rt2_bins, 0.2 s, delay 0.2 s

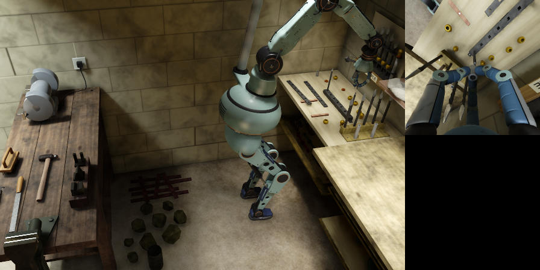R 454 -68 933, -5 4 -100, 96 27 -4, 11, tips 0 -13 146, 12 7 146, -12 7 146. Base. Camera -709 -1613 1963, 16 77 -62, 98 -20 0

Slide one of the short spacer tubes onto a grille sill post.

0 128 128 128 128 128 128 255 128 128 128 128 128 128 128 128 128 128 128 128
